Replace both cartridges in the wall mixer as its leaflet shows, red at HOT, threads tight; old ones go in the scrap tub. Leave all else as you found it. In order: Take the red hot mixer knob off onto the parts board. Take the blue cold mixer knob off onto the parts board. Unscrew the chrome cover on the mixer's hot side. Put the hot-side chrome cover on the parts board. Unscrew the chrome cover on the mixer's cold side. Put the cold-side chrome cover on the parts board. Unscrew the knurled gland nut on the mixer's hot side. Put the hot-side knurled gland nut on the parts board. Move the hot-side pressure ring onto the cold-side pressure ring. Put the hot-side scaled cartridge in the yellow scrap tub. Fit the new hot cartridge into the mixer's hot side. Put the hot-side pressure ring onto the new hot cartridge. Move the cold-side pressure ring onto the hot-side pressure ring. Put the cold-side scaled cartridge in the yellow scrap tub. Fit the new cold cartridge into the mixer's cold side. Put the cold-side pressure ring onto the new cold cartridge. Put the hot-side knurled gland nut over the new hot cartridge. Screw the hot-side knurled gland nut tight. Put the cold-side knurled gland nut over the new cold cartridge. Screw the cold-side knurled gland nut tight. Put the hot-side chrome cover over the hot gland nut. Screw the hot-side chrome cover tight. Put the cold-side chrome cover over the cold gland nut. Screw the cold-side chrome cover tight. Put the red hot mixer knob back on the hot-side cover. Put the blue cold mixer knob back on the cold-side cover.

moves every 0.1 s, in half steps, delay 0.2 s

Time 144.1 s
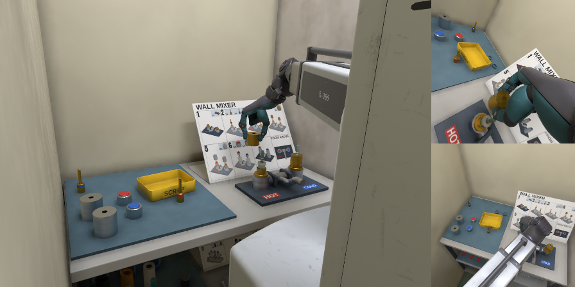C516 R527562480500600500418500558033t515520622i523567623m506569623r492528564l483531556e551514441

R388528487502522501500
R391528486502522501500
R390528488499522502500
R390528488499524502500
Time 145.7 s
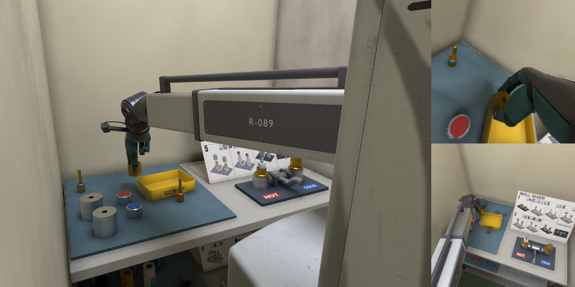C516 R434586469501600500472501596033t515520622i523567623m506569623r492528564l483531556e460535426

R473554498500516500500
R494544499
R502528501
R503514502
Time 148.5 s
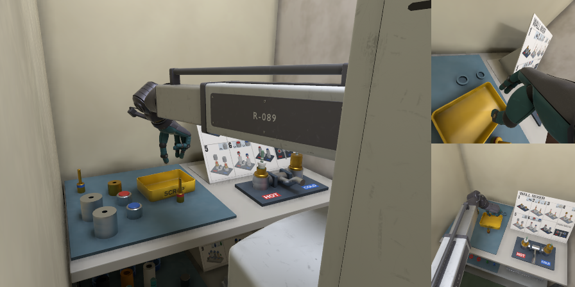C516 R475579479499600500561501579047t515516622i524578623m507578623r491531578l482532570e477527435

R603486524501540498500
R603486524500538500500
R603486524498538499500
R603486524499538497500
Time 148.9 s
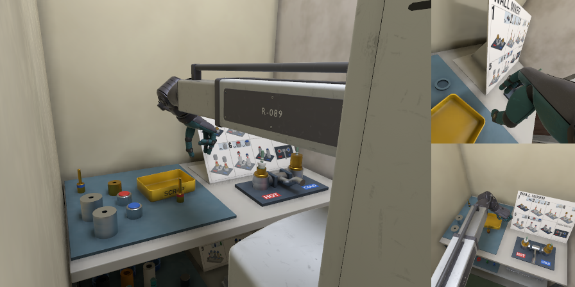C516 R494576482499600500578500562047t515516622i524578623m507578623r491531578l482532570e486525440

R602486525499538497500
R603486524498538499500
R601486523500538500500
R601486523501538498500
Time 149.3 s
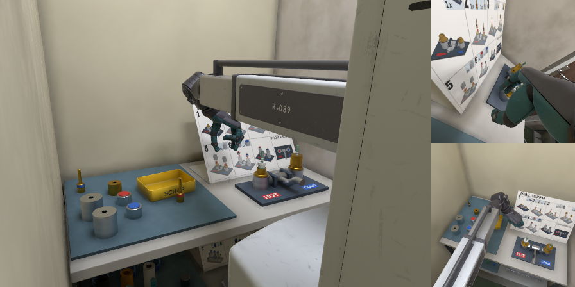C516 R515573487500600500592500538047t515516622i524578623m507578623r491531578l482532570e500522449

R600486524499538497500
R600486524498538499500
R601486523498538499500
R601486523501538498500
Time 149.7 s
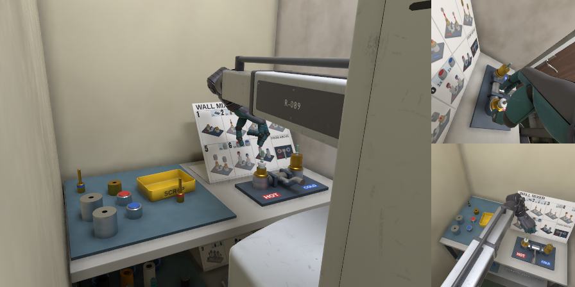C516 R539569492499600500600501508047t515516622i524578623m507578623r491531578l482532570e519519462

R600486524501538498500
R600486524499538497500
R598490523498538499500
R591496521500538500500
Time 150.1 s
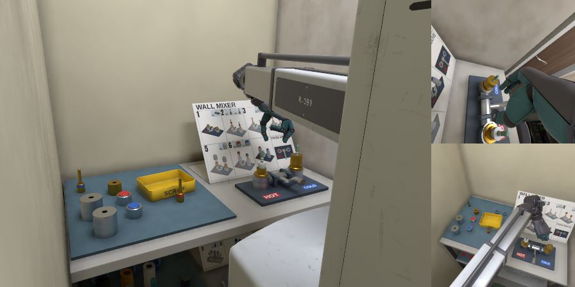C516 R560566496500600500598500480047t515516622i524578623m507578623r491531578l482532570e536516473

R569506514500532500500
R541514509499524497500
R518512504499512497500
hold
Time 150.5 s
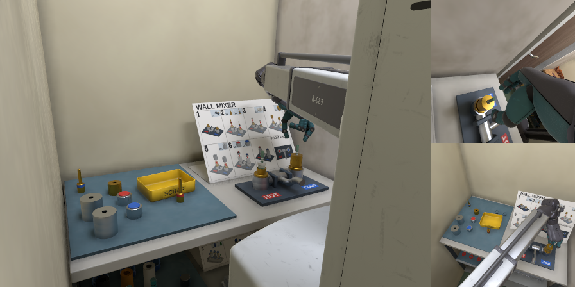C516 R575567499500600500591500458047t515516622i524578623m507578623r491531578l482532570e549517482

R500500500500500500500
hold
R499502502
R501510503
R501522503
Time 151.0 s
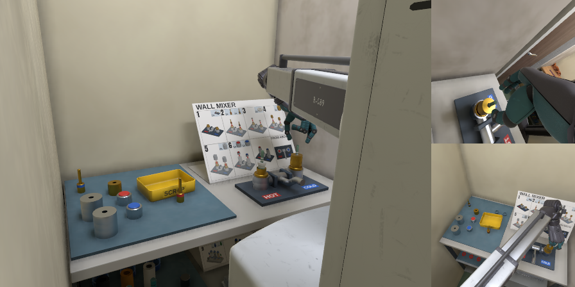C516 R576567499500600500590500456047t515516622i524578623m507578623r491531578l482532570e550518483

R499532502
R499538502
R499542502
R500544500t500501500i500498500m500498500
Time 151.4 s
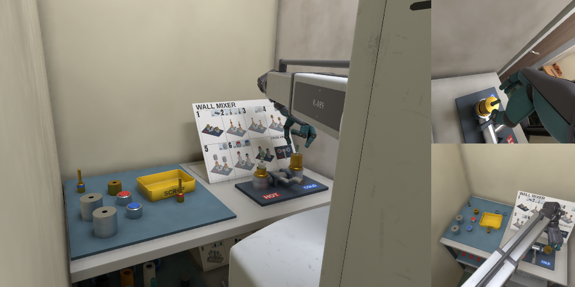C516 R576574499500600500590500456047t515516622i524578623m507578623r491531578l482532570e550523483

R500544500t500504500i500496500m500496500
R500538500
R499528502t500504500r500500499
R499520502t501514497i499493499m500493498r500499497l501500498
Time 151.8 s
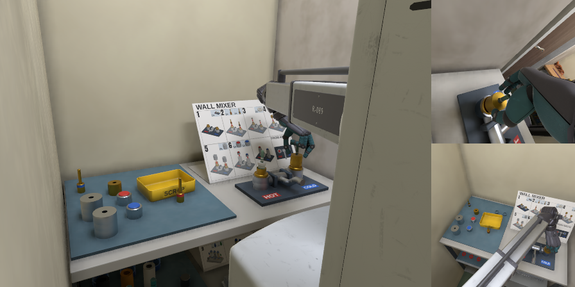C516 R576582499500600500590500456041t515519622i524575623m506575623r491531578l482532570e550531483

R500510500t500501500i500499500m500499500r500501500l500500501
Ri500501500m500501500
Rt500505499i500498500m500498500r500501500
Rt502523493i499488498m499489497r500499496l501500498
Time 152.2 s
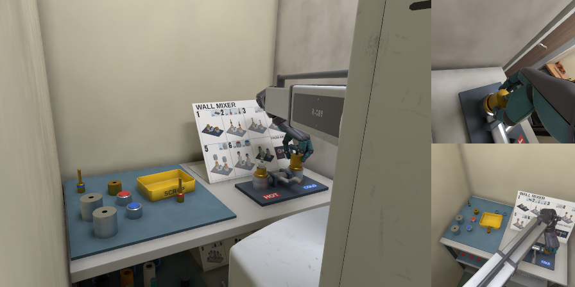C516 R575585499500600500590500457036t515521622i523573623m507573622r491531578l482532569e550533483

Rt504538484i498479495m499481493l502499496
Rt505542480i498478494m499479492r500499496
Rt505542480i497477494m499479492r500499496l502500496
Ri497478494r500499496l502500496
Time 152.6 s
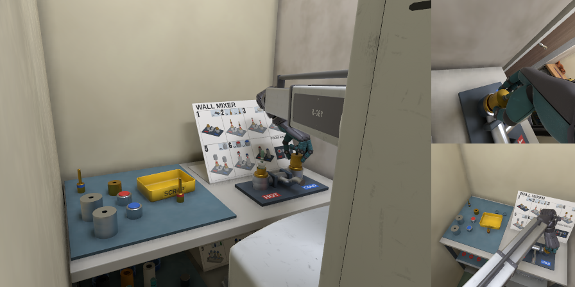C516 R575585499500600500590500457032t515523621i524570623m506571622r492531575l482531567e550533483

Rt506541480r500499496
R500500500500498500500r500499496l501499496
R500500500500494500500
R500500500500486500500r500499496l500499496
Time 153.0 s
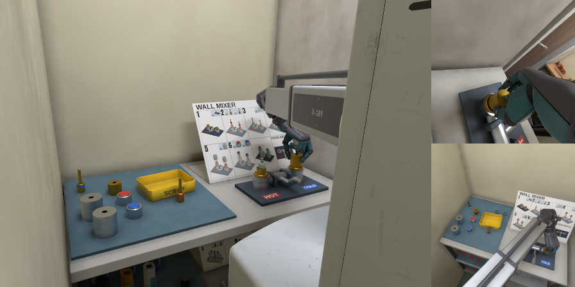C516 R575585500500600500590500457031t514524621i524570623m505570622r492530572l484531563e550533483

R500500500500474500500r500499496l500500497
R500500500500454500500
R500500500500434500500r500500496
R499500502500416500500
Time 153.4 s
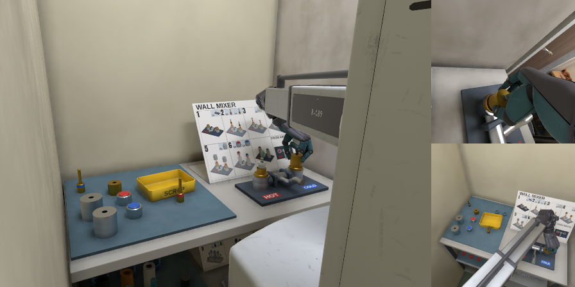C516 R575585499500600500596500471031t518524621i523570623m504570622r492529568l483530558e549533480

R498500503502406501500t496540480i498477493r500500497l500501499
R498500503503400499500
R498500503503400499500t494539480r500500497
R499500502502400501500
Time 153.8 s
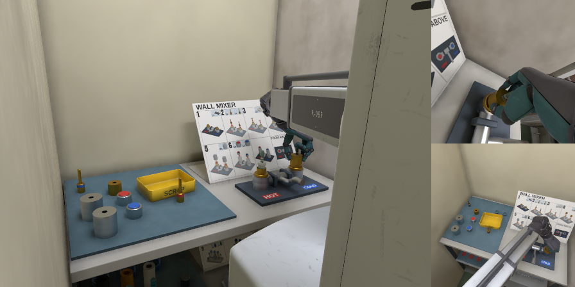C516 R575585499500600499592500539030t520525621i524570623m503569622r492528565l483531557e552533460

R500500500502402501500
R501500498502402501500i497478494m502478491l501500501
R501500498502402501500
R501498498502402501500
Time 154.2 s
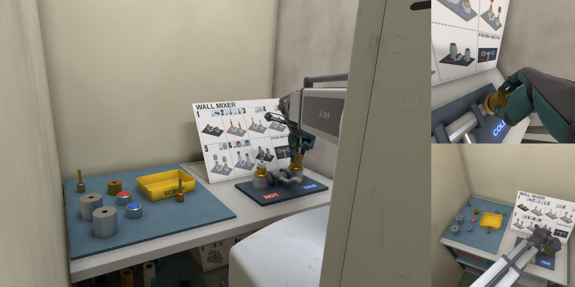C516 R575585499500600499551500586030t515525621i525569623m504571623r492528564l483531556e561532450

R501500498499402502500
R502500501499402502500
R502498501499402502500
R502498501501408503500
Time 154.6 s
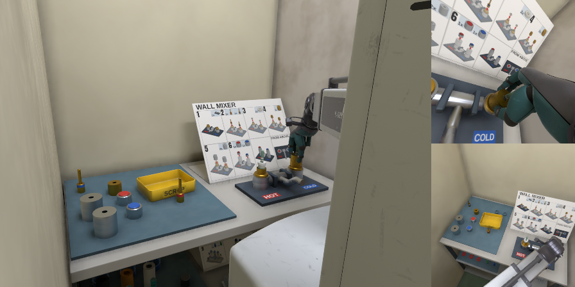C516 R575585499501600500482501598030t513525621i526569623m506572623r492529564l483531556e576532447

R502498501498420503500t503531488i496484496m500482493
R500498500498442503500t501511497i498495499m500494498r500500499l500500501
R499498502496462502500t500499500i500501500m500501500r499500500l499500500
Rr499500500l501500500
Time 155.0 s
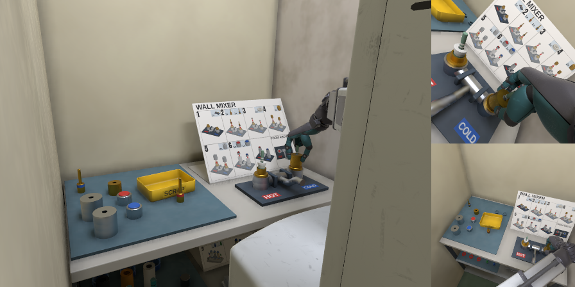C516 R575585499501600501426500567031t513524621i526569623m506572623r492529564l483531556e591533458

R499500502497498501500m500501500r501500500l501500500
Rt499500500i500501500m500501500r501500500l501500500
Rt500498500i500503500m500503500
Rt500493500i499507500m500507500r499500503l500499504
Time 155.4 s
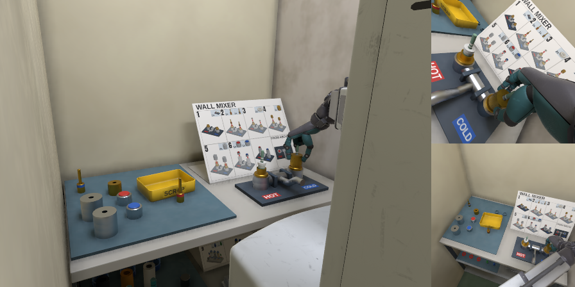C516 R575585499500600500422500562035t513522621i526571623m506574623r492528564l483531556e592532460

Rt501490500i499510500m500509500r499499505l500499506
Rt502493500i498508500r499501509l500500507
R500500500500502500500i499504500m500502500r499501506l500500506
R500500500500510500500m500499500r500501504l500502508
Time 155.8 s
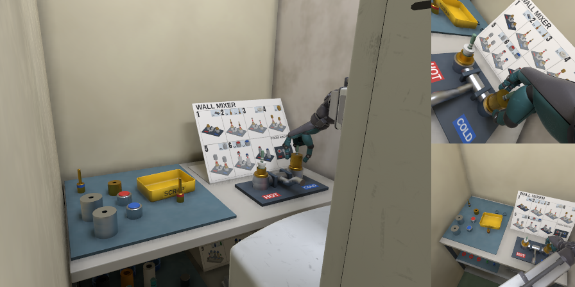C516 R575585499500600500422500563052t514514622i525581623m506582623r492528570l483530561e592532460

R499500502500520500500i499500500r500501503
R497500501500538500500r500501503
R497500501500560500500t500501501
R497500501500582500500r499501502l500501502
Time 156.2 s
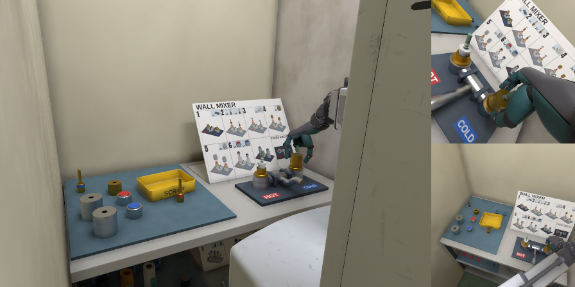C516 R575585499500600500432500574053t515513622i524581623m506582623r492530576l482532568e590532457

R499500502500596500500t500501500l500501502
R496500502501604498500
R496500502501606498500
R498500503501604498500l500500501
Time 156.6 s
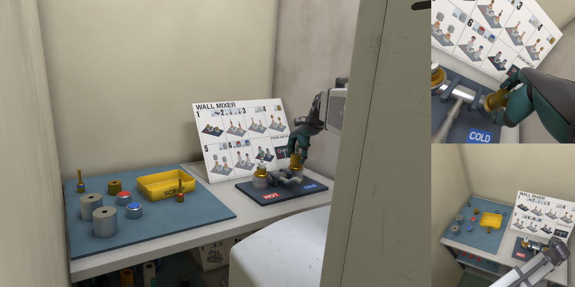C516 R575585499499600499482501598052t515514622i523581623m506582623r491531578l482532569e582532449

R500498504501604498500
R500498504499606497500
R500500504499606497500
R500500504499606497500
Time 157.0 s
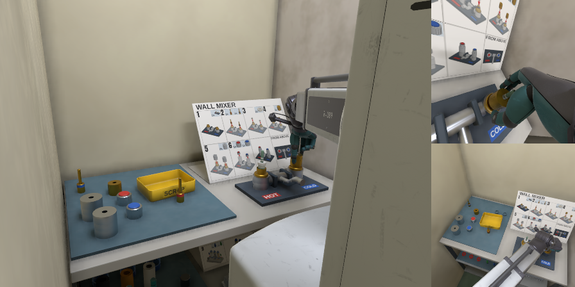C516 R575585499498600500555501584052t515514622i523581623m506582623r491531578l482532570e565532448

R500500504499608497500m500499500
R501500503498608496500t500503500i500496500m500495500
R501500503497606498500t500504500m500494500
R501500503496596500500i500496500m500494500
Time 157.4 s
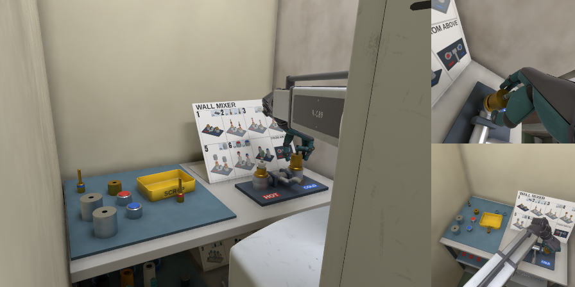C516 R575585499499600501598501522052t515514622i523581623m506581623r491531578l481532570e552532462

R502500501497586501500i500496500m500494500
R502498501498566499500i500495500m500494500
R502498501497544501500t500501500i500495500m500494500
R500500500497522501500t500502500i500494500m500499499
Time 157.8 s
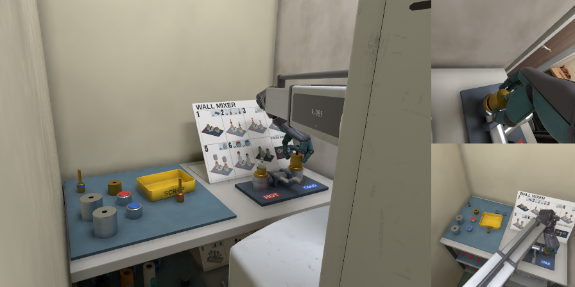C516 R575585499500600501588500453041t515518622i523575623m506573623r491531578l481532570e550533484

R499500502497504501500t500504500i500494500m500499499
R499500502498490499500t500504500i500494500
R499500502500478500500t500505500i500499500
R497500501500458500500t500503499i500496499m500498499
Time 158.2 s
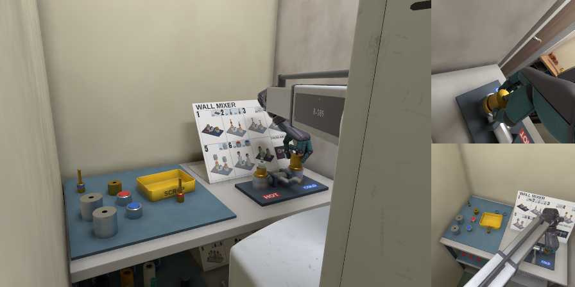C516 R576585499500600500585500447036t515521622i524570623m506572623r491531578l481532570e551533486

R497500501500438500500t500509498i499493499m500494499r501499497l501500498
R497500501500420500500t501515496i499489498m500491497r501499496l502499496
R497500501500404500500t500516496i499489498
R497498501502396501500t500517496i499488498m500491498r500499496l502499496
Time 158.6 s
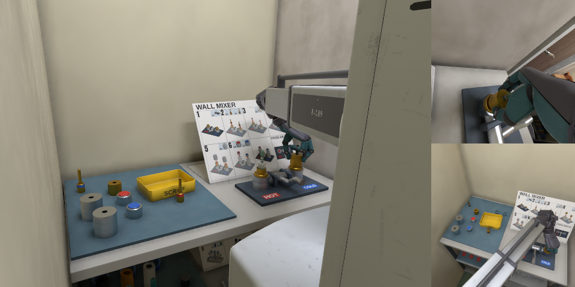C516 R575585499500600500598500478034t516522622i524570623m506571623r491531577l482532569e549533479

R496498500503394499500m500491498r500499496l501499496
R497500498503394499500r500499496
R497500498502394501500r500499496l501499496
R497500498502394501500t501516496r500499496l501500496
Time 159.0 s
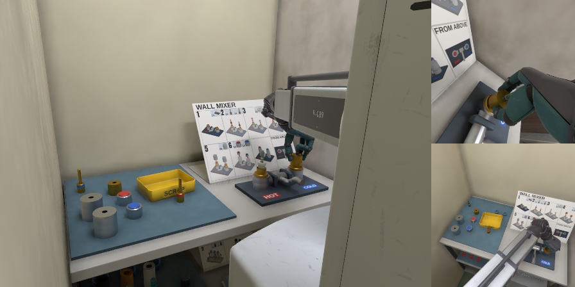C516 R575585500500600499582500558032t515523622i524569623m506571623r492529572l483531563e555532456

R499500497502394501500
R499498497502394501500r500499496l500500498
R499498497502394501500r500499496l500500498
R499500497502394501500
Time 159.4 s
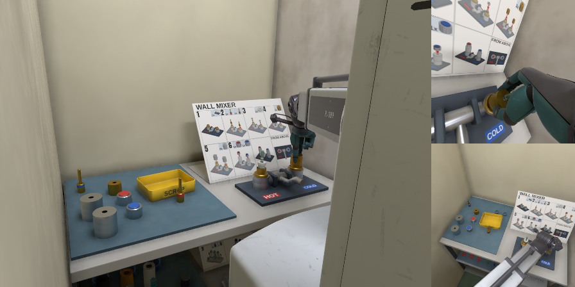C516 R575585499501600499519501598032t515523622i524570623m506572623r492528569l484530559e570532447

R501500498501394503500
R501498498501402503500t502515496m500490497r500501498l500501499
R501498498501414503500t502514496i498489498r500500498
R501498498501434503500t500506499i499495500m500496499r500500499
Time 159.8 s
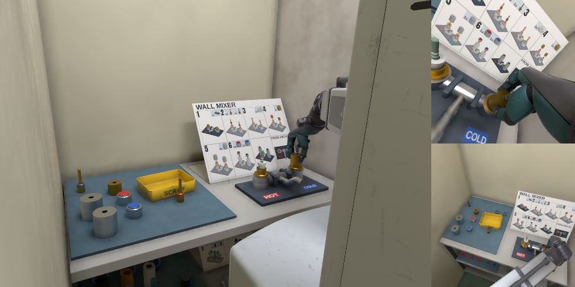C516 R575585499501600500447501585032t515523622i524569623m506572623r492528566l483530557e586532453

R501498498499456502500t499500500i500501500m500501500r500499501l500499501
R500500500499478502500t499500500r500500501l500499501
R500500500499496502500t500499500m500501500
R500500500499510502500i500501500m500501500
